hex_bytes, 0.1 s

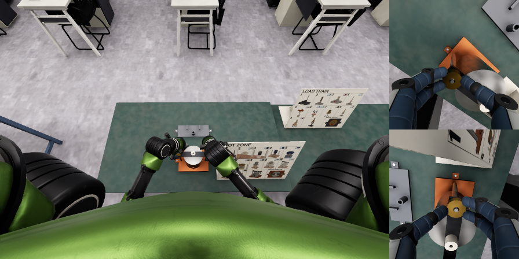R 70 776 214, 0 100 0, 20 0 -98, 20, tips 0 -17 143, 12 20 146, -12 19 146. L -84 777 212, -1 100 0, 81 1 59, 20, tips 0 18 144, 12 -18 146, -12 -19 146. Base. Head 0 66. Camera 968, 0 91 41, 100 0 0

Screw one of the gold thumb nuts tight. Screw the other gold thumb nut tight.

7FB8158097FE7FF8B2F5F8008008008008008008008008008008008008048028D3F5E800800800800800800800800800800800800800800
